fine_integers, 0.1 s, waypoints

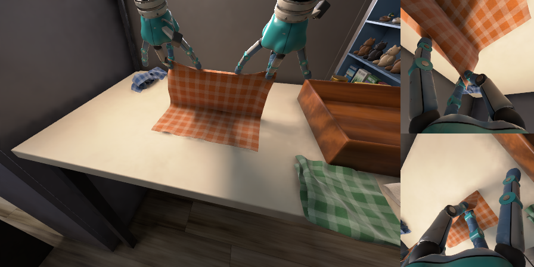R 575 -47 144, 37 1 -93, -93 0 -37, 0, tips 0 -6 125, 83 0 119, 0 2 126, -75 0 122. L 578 211 145, 38 -1 -93, -93 -3 -38, 0, tips 0 2 124, 78 0 121, 0 -6 127, -76 0 122. Base. Head 14 40. Camera 159 21 280, 74 19 -65, 25 -97 0
57546,-4737,14416,-20115,20067,-3857,0,0,-631,12520,8299,0,11884,0,199,12610,-7541,0,12153,57756,21104,14547,-20407,19875,-4081,0,0,150,12409,7783,0,12122,0,-633,12718,-7561,0,12210,0,0,0,2485,7006

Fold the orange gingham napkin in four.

57400,-4540,13396,-20111,20070,-3980,0,0,1299,11341,8419,0,11822,0,-2473,10951,-7510,0,12166,57799,21326,13417,-20371,19985,-4098,0,0,-1476,11356,7750,0,12139,0,2061,11003,-7554,0,12215,17,-1,0,2457,6845
